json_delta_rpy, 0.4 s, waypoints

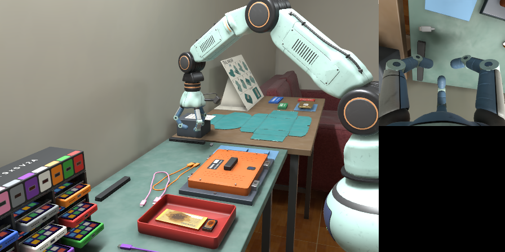R 525 -219 72, 0 0 -100, 31 95 0, 38, tips 0 -27 133, 23 14 133, -24 13 133. Base. Camera 43 994 445, 37 -89 -26, -93 -37 -3

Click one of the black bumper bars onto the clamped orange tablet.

{"arm": {"position": {"x": 45.1, "y": -46.1, "z": -12.0}, "rotation": {"roll": -0.1, "pitch": -0.3, "yaw": 15.6}, "thumb": {"thumb_x": 0.0, "thumb_y": -0.4, "thumb_z": -0.1}, "index": {"index_x": -0.1, "index_y": 0.0, "index_z": 0.1}, "middle": {"middle_x": 0.4, "middle_y": 0.4, "middle_z": -0.1}}}
